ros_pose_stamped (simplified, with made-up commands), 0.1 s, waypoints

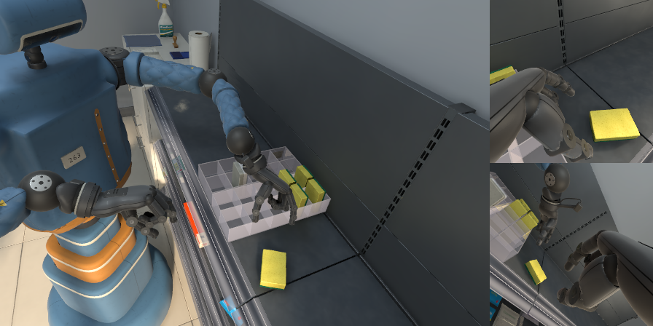R 493 -165 197, 59 6 -80, 61 62 50, 16, tips 17 23 124, 26 69 125, 6 43 75, -13 40 67. L 694 31 108, 18 -51 -84, -88 -46 9, 54, tips 17 2 123, 28 -94 125, 6 -44 75, -13 -41 67. Camera 744 -471 697, -21 74 -64, 93 35 9
right_pose: {position: {x: 0.4926, y: -0.1649, z: 0.1967}, orientation: {x: 0.407, y: 0.858, z: 0.163, w: 0.267}}
right_gripper: {position: 0.0165}
right_thumb: {thumb_x: 0.0170, thumb_y: 0.0234, thumb_z: 0.1238}
right_index: {index_x: 0.0255, index_y: 0.0693, index_z: 0.1248}
right_middle: {middle_x: 0.0056, middle_y: 0.0435, middle_z: 0.0750}
right_ring: {ring_x: -0.0131, ring_y: 0.0403, ring_z: 0.0667}
left_pose: {position: {x: 0.6942, y: 0.0310, z: 0.1082}, orientation: {x: 0.826, y: -0.488, z: 0.216, w: 0.182}}
left_gripper: {position: 0.0544}
left_thumb: {thumb_x: 0.0170, thumb_y: 0.0017, thumb_z: 0.1232}
left_index: {index_x: 0.0279, index_y: -0.0944, index_z: 0.1246}
left_middle: {middle_x: 0.0056, middle_y: -0.0440, middle_z: 0.0748}
left_ring: {ring_x: -0.0131, ring_y: -0.0406, ring_z: 0.0669}

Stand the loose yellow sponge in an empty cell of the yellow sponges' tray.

right_pose: {position: {x: 0.4928, y: -0.1645, z: 0.1966}, orientation: {x: 0.407, y: 0.859, z: 0.161, w: 0.266}}
right_gripper: {position: 0.0166}
right_thumb: {thumb_x: 0.0168, thumb_y: 0.0230, thumb_z: 0.1234}
right_index: {index_x: 0.0255, index_y: 0.0696, index_z: 0.1247}
right_middle: {middle_x: 0.0056, middle_y: 0.0435, middle_z: 0.0745}
right_ring: {ring_x: -0.0133, ring_y: 0.0403, ring_z: 0.0668}
left_pose: {position: {x: 0.7198, y: 0.0068, z: 0.0887}, orientation: {x: 0.803, y: -0.530, z: 0.207, w: 0.181}}
left_gripper: {position: 0.0551}
left_thumb: {thumb_x: 0.0169, thumb_y: 0.0021, thumb_z: 0.1234}
left_index: {index_x: 0.0283, index_y: -0.0945, index_z: 0.1245}
left_middle: {middle_x: 0.0056, middle_y: -0.0440, middle_z: 0.0742}
left_ring: {ring_x: -0.0132, ring_y: -0.0406, ring_z: 0.0670}
